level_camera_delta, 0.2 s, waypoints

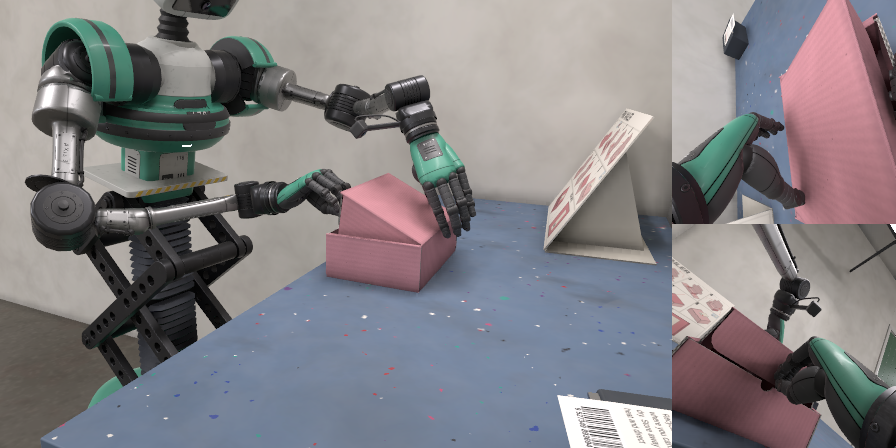R 31 216 930, 78 46 -42, 41 -89 -23, 0, tips 14 41 123, 22 50 125, 5 51 125, -13 51 122, -27 53 109. L 186 216 903, 32 91 25, -12 -23 97, 96, tips 13 9 122, 21 -104 125, 4 -106 125, -13 -107 121, -28 -104 102. Base. Camera 1089, 0 25 97, 100 -1 0

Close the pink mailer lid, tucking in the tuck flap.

R475494505500500500500t500502499i499498499m500499500r500500500l500500500 L500509503491498499500t507498501i500498499m500500500r500501501l500500500 B500500500
